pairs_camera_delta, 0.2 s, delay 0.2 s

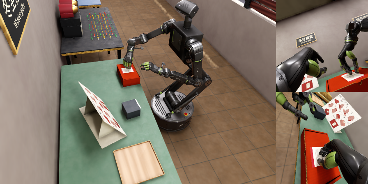R -75 -230 1851, -3 74 68, -29 64 -71, 13, tips 15 32 124, 21 60 125, 4 61 125, -12 62 121, -27 64 110. L 34 -214 1732, -94 13 30, 32 59 74, 8, tips 15 -31 125, 15 -64 126, 7 -44 75, -10 -40 66, -21 -39 60. Base. Camera 1198, 3 -73 -68

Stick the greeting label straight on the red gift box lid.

R: position x=+17 y=+4 z=+12 rotation rx=-0.1 ry=-0.1 rz=+0.1 thumb thumb_x=+0 thumb_y=+0 thumb_z=+0 index index_x=+0 index_y=+0 index_z=+0 middle middle_x=+0 middle_y=+0 middle_z=+0 ring ring_x=+0 ring_y=+1 ring_z=+0 little little_x=+0 little_y=+0 little_z=+0 | L: position x=+1 y=+0 z=+0 rotation rx=-0.1 ry=-0.1 rz=+0.1 grip=+1 thumb thumb_x=+1 thumb_y=+0 thumb_z=+0 index index_x=+0 index_y=+0 index_z=+0 middle middle_x=+0 middle_y=+0 middle_z=+0 ring ring_x=+0 ring_y=+0 ring_z=+0 little little_x=-1 little_y=+0 little_z=+0 | base forward=+0 left=+0 turn_left=+0.0
